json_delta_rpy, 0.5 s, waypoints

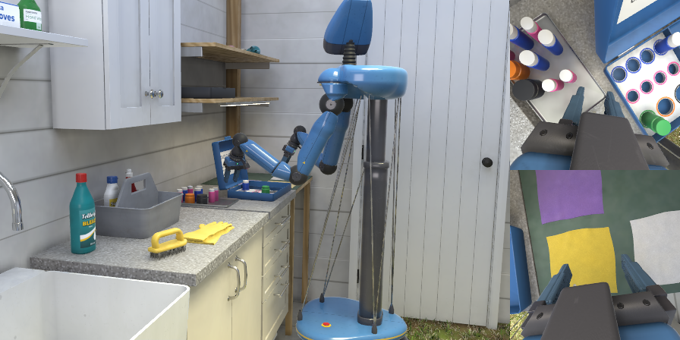R 449 -465 112, 44 0 -90, 0 -100 0, 94. L 575 176 112, 31 -31 -90, -71 -70 0, 40. Base. Camera -253 2765 538, 26 -96 -14, -96 -26 1

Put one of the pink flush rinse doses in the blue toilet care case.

{"left": {"position": {"x": 43.9, "y": 11.7, "z": -1.2}, "rotation": {"roll": 0.1, "pitch": -0.2, "yaw": -17.8}}, "base": {"forward": -0.1, "left": 0.2, "turn_left": 0.0}}
